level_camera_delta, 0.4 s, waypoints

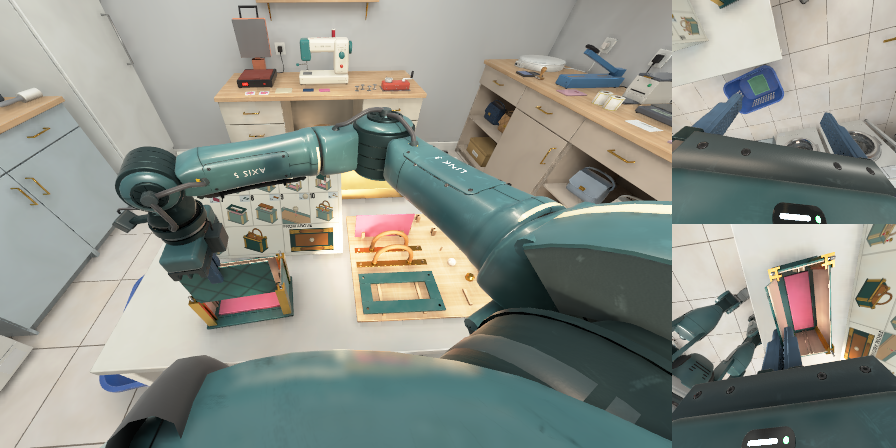R -218 379 240, 0 100 0, -17 0 99, 3. L -547 155 125, 0 100 0, -39 0 -92, 110. Base. Head -29 46. Camera 581, 0 72 70, 100 0 0

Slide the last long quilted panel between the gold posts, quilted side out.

R500537500500500500497 L500500500 E501500
